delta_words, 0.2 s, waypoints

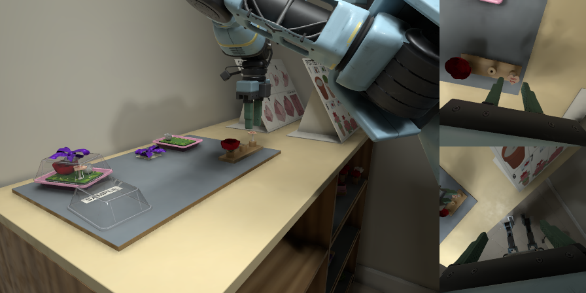R 371 -39 835, 0 100 0, 90 0 43, 110. L 95 172 832, 1 100 0, 58 -1 82, 38. Base. Camera 259, 0 28 96, 100 1 0

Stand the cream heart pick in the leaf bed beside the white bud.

R right 0 L left 1 down 2 away 1 tipaway 0 B500500500
